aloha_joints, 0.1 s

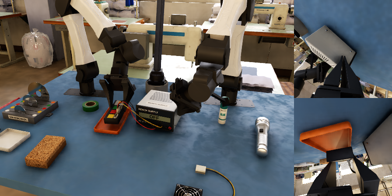R joints 60 -15 142 25 129 53, 260 -107 845, 73 1 -69, 3 100 5, 47. L joints 21 13 109 60 46 -56, 291 112 861, -28 -63 -72, 90 8 -42, 4. Camera 1006 108 1255, -89 -13 -43, -15 99 0
[0.374, 0.224, 1.908, 1.052, 0.811, -0.979, 0.05, 1.055, -0.265, 2.486, 0.431, 2.247, 0.934, 0.63]

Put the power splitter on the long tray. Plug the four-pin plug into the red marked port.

[0.370, 0.240, 1.885, 1.066, 0.807, -0.987, 0.39, 1.056, -0.259, 2.493, 0.425, 2.254, 0.934, 0.50]
